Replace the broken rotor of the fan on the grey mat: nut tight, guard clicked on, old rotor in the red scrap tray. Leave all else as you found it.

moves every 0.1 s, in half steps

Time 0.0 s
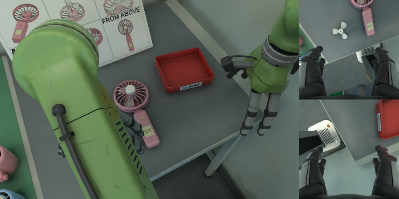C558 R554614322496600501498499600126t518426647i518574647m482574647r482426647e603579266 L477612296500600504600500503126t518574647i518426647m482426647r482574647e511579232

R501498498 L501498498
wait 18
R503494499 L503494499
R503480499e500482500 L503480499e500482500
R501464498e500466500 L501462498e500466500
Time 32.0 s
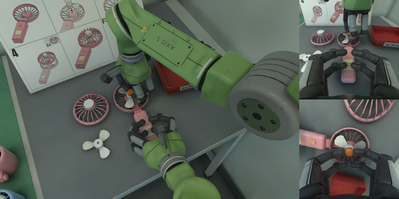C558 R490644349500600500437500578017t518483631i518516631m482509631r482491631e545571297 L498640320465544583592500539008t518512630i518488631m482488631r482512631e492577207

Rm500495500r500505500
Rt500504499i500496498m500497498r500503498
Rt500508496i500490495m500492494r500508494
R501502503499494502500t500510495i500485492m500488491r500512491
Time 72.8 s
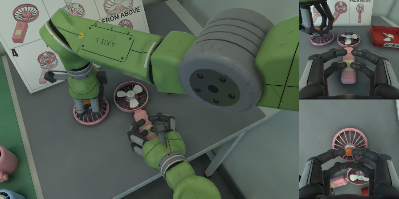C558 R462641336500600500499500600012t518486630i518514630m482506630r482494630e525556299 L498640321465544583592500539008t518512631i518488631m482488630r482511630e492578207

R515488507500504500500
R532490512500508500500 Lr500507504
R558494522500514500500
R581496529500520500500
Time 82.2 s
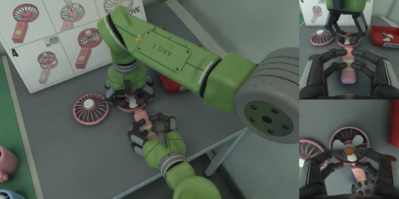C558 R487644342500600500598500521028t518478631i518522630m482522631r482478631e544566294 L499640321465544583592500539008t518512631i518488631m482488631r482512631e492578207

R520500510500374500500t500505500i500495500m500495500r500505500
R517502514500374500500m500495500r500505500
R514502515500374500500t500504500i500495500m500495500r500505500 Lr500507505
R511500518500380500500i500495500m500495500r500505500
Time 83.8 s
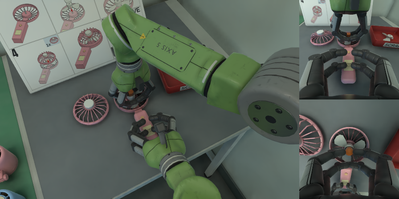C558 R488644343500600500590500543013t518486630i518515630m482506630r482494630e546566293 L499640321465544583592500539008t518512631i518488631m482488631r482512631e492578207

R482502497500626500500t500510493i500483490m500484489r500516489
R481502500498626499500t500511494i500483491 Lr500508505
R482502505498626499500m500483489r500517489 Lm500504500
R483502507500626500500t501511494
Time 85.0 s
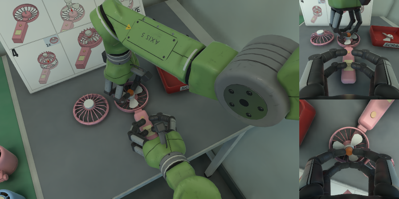C558 R483644350500600500438500421012t519486630i518514630m482506631r482494630e539566300 L499640321465544583592500539008t518512631i518488631m482488631r482512631e492578207

R515502513500626500500
R518502510500626500500
R519502506500628500500
R520502502500628500500
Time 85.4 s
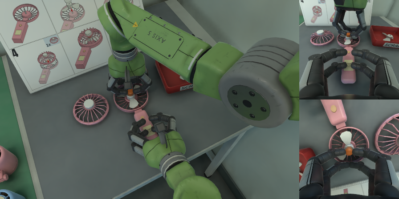C558 R487644351500600500400500500012t519486630i518514630m482506631r482494630e541567300 L499640321465544583592500539008t518512631i518488631m482488631r482512631e492578207

R520502498500626500500t500509495i500487493m500487492r500513492
R517502493500626500500t500503498i500495498m500495497r500505497
R515502492500618500500t500499500i500500501m500501500r500499500
R508502494500576500500t500499500i500501500
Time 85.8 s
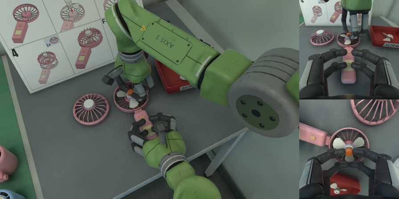C558 R490644350500600500433500574014t519485631i518515631m482507631r482493631e544570297 L499640321465544583592500539008t518512631i518488631m482488631r482512631e492578207

R504502499500532500500t500498500i500502500m500502500r500498500
Rt500498500i500502500m500502500r500498500
Rt500495500i500506500m500507500r500493500
Rt500492501i500509500m500514500r500486500
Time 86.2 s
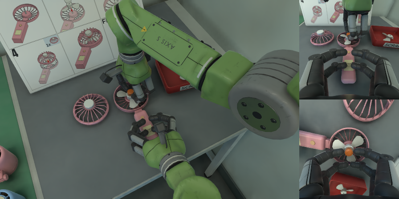C558 R490645349500600500438500578022t519481631i518519631m482511631r482489631e544570297 L499640321465544583592500539008t518512631i518488631m482488631r482512631e492578207

Rt500495500i500507500
Rt500499500i500502500
R501500504i500498500
hold
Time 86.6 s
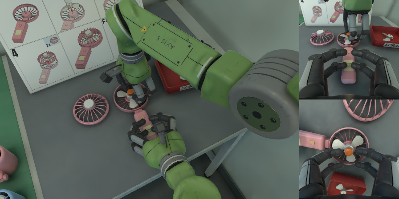C558 R490644350500600500438500578029t519478631i518523631m482522631r482478631e544570297 L499640321465544583592500539008t518512631i518488631m482488631r482512631e492578207

hold
Lr500507505
hold
R498500506500472500500
R493500510500426500500
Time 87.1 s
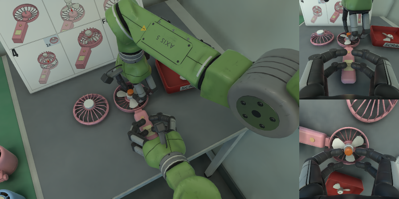C558 R490644350500600500428500569027t519478631i518522631m482522631r482478631e544570297 L499640321465544583592500539008t518512631i518488631m482488631r482512631e492578207

R486500510500390500500
R483502507500376500500
R482502505500374500500
R482500503500374500500
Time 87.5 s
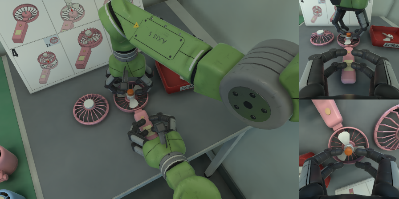C558 R486644351500600500401500489027t519478631i518522631m482522631r482478631e541568299 L499640321465544583592500539008t518512631i518488631m482488631r482512631e492578207

R482500497500374500500
R484502491500372500500
R487502488500372500500
R491502487500374500500
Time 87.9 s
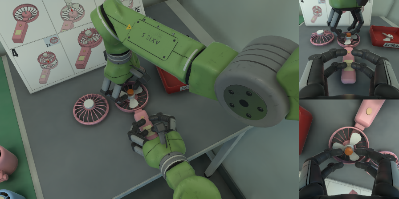C558 R483644349500600500447500415027t519478631i518522631m482522631r482478631e539566300 L499640321465544583592500539008t518512631i518488631m482488631r482512631e492578207

R495500484500374500500
R497500482500374500500
R503502482498374499500
R507502483498374499500
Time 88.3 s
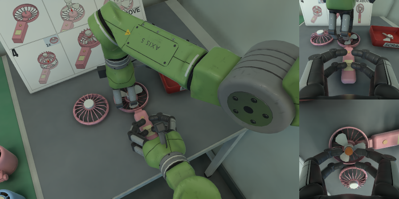C558 R482644345500600500533500406027t519478631i518522631m482522631r482478631e540566297 L499640321465544583592500539008t518512631i518488631m482488631r482512631e492578207

R510502486500374500500e512494487 Le503504505
R514502488500374500500
R518500491500374500500
R519500493500374500500
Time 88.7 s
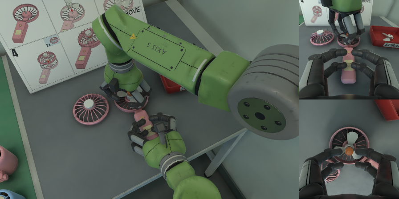C558 R485644342500600501594500467027t519478631i518522631m482522631r482478631e542566295 L499640321465544583592500539008t518512631i518488631m482488631r482512631e492578207

R521502498498374499500
R520502502498374499500
R520502508500372500500t499506500i500495500m500495500r500505500
R519502512500372500500
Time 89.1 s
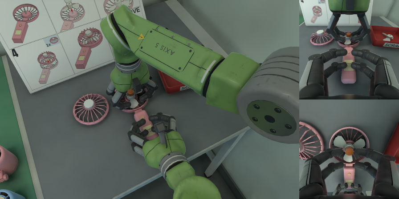C558 R489644343500600500584500554022t519481631i518520631m482520631r482480631e545565294 L499640321465544583592500539008t518512631i518488631m482488631r482512631e492578207

R516502515500374500500i500495500m500495500r500505500
R511500518500374500500t500503500i500495500m500494500r500505500
R507500517500400500500i500495500m500495500r500505500
R503502509498448499500t500502500i500500499m500494500r500505500
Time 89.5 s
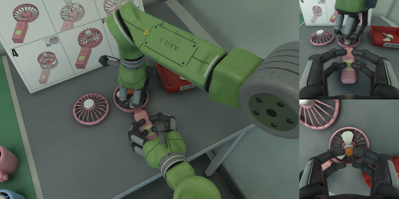C558 R491644346500600500523500597015t518485631i518516632m482514631r482486631e546564295 L499640321465544583592500539008t518512631i518488631m482488631r482512631e492578207

Rt500498499m500494499r500506499
Rm500494499r500505499
Rm500495500r500505500
R501500503t500499500m500495500r500505500
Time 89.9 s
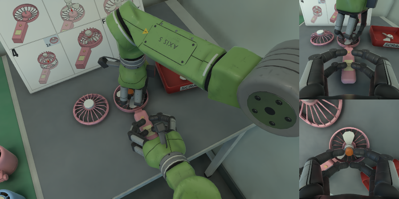C558 R491644346500600500521500598018t518483630i518517630m482507631r482492631e545564295 L499640321465544583592500539008t518512631i518488631m482488631r482512631e492578207

Rr500505500
R501500498500528500500t500506498i500493497m500495496r500505496
R497502491500574500500t500510496i500487494m500489492r500511492
R491502487500610500500t500513494i500483491m500484489r500515489
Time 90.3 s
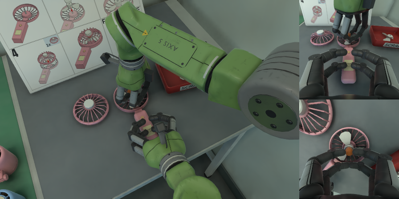C558 R490644344500600500552500585013t518486629i518515630m482506630r482494630e546564294 L499640321465544583592500539008t518512631i518488631m482488631r482512631e492578207

R487502488500624500500t500510495m500485490
R484502491500626500500t500510495i500483491m500484490
R483502495500626500500
R482502499500626500500
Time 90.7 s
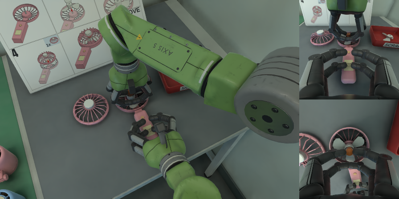C558 R487644342500600500599500512012t518487630i518515630m482505630r482494629e544566294 L499640321465544583592500539008t518512631i518488631m482488631r482512631e492578207

R482502503500626500500
R483502507500626500500
R484502512500626500500
R485502514499626502500
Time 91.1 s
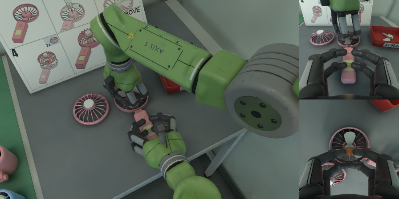C558 R483644344500600500572500430012t518487630i518515630m482505630r482494629e541566296 L499640321465544583592500539008t518512631i518488631m482488631r482512631e492578207

R488502517499626502500
R492502519500626500500
R498502520500626500500 Lr500507505
R502502521500626500500 Lm500503500
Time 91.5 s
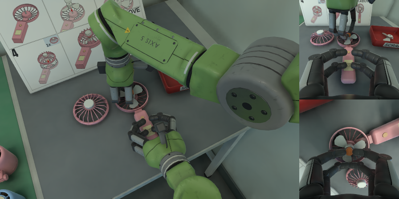C558 R482644347500600500491500400012t518487630i518515630m482505630r482494629e539566298 L499640321465544583592500539008t518512631i518488631m482488631r482512631e492578207

R504502520499626502500
R509502519500626500500
R514502517500626500500
R517502514500626500500
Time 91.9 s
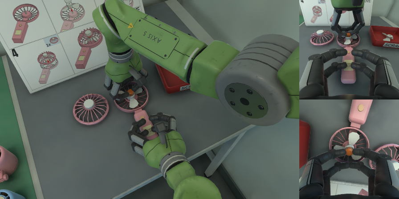C558 R484644350500600500423500436012t518487630i518515630m482505630r482494629e539566300 L499640321465544583592500539008t518512631i518488631m482488630r482512630e492578207

R518502510500628500500
R519502506500628500500
R518502501500626500500
R520504498500626500500t500505498i500491496m500492496r500508496
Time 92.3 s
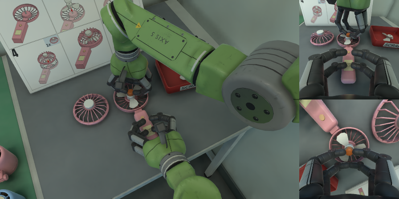C558 R488644351500600500405500531012t518487630i518515630m482505630r482494629e542568299 L499640321465544583592500539008t518512631i518488631m482488630r482512631e492578207

R517504493500626500500t500501500i500499500m500499500r500501500
R513502493500600500500t500499500i500501500m500501500r500499500
R507502498500552500500t500499499i500502500m500501499r500499499
Rt500498499i500502499m500502499r500498499
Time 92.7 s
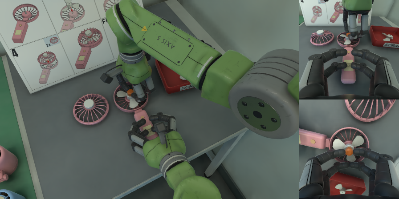C558 R490644350500600500436500577016t518485630i518517630m482507630r482492630e544570297 L499640321465544583592500539008t518512631i518488631m482488630r482512631e492578207

Rt500497500i500503500m500502500
R499502502t500491502i500508500m500512500r500488500
R499502502500500500500t500491501m500514501r500487501
Rt500496500i500504500
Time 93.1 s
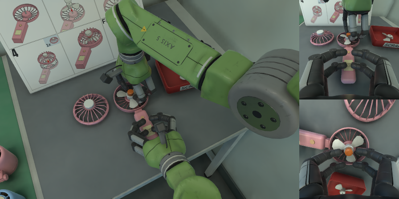C558 R490645350500600500436500577031t518476631i518523630m482518631r482482630e544570297 L499640321465544583592500539008t518512631i518488631m482488630r482512631e492578207

Rt500501499i500499500
R499500504500474500500
R493500508500426500500r500499500 Lr500508505
R486500512500388500500
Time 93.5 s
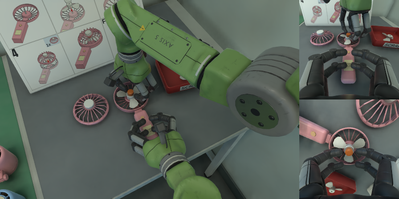C558 R489644350500600500415500552028t518478630i518522630m482521631r482479630e544569298 L499640321465544583592500539008t518512631i518488631m482488630r482512631e492578207

R482502509500376500500
R482502505500374500500
R483500501500374500500
R482500497500374500500
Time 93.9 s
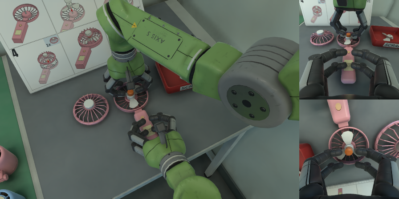C558 R485644351500600500406500466028t518478630i518522630m482521631r482478631e540567300 L499640321465544583592500539008t518512631i518488631m482488630r482512630e492578207

R484502491500374500500
R486500490500374500500
R491502487500374500500
R495502484500374500500
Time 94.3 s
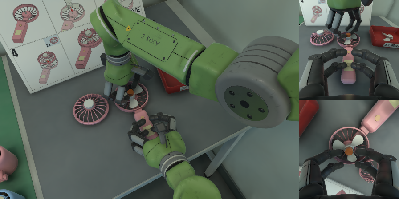C558 R482645348500600500468500405028t518478630i518522630m482521631r482478630e539566299 L499640321465544583592500539008t518512631i518488631m482488630r482512630e492578207

R497502482498374499500
R501500482498374499500
R507500483500374500500
R511502485500374500500
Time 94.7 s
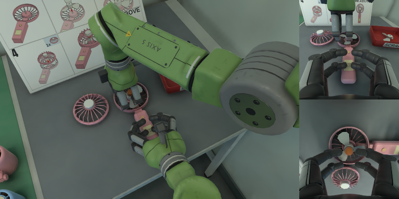C558 R483644344500600500554500416028t518478630i518522630m482521631r482478630e540566297 L499640321465544583592500539008t518512631i518488631m482488630r482512630e492578207

R514502488500372500500
R518502491500374500500e514494490 Le503504505
R518502495500374500500
R520502498498374499500
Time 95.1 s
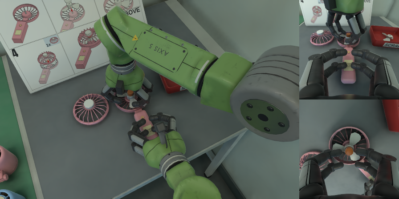C558 R486645342500600500600500490028t518478630i518522630m482521631r482478631e543566294 L499640321465544583592500539008t518512631i518488631m482488630r482512630e492578207

R520500504498374499500
R518500510500374500500t501505500i500495500m500494499r500505500 Lm500503501
R519502512500374500500
R516502515500374500500r500505500
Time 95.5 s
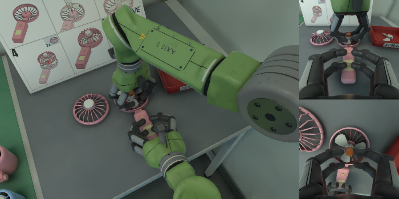C558 R490645344500600500570500572020t519482630i518518630m482517630r482482631e545565294 L499640321465544583592500539008t518512631i518488631m482488631r482512631e492578207

R511500518500374500500t500503500i500495500m500495500r500505500
R508500515498400499500i500495500m500495500r500505500
R503500509498448499500t500503500i500500501r500505500
Rt500503500i500501500m500495500r500505500
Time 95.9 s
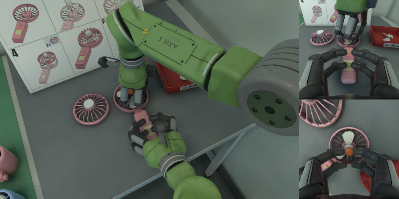C558 R491644346500600500520500598016t519485631i518516631m482512630r482488631e545564295 L499640321465544583592500539008t518512631i518488631m482488631r482512631e492578207

Rt500499500m500495500r500505500
Rm500495500r500505500
Rm500495500r500505500 Lm500502500
Rt500501500i500498499m500499500r500501500
Rt500507497i500490495m500492495r500508495
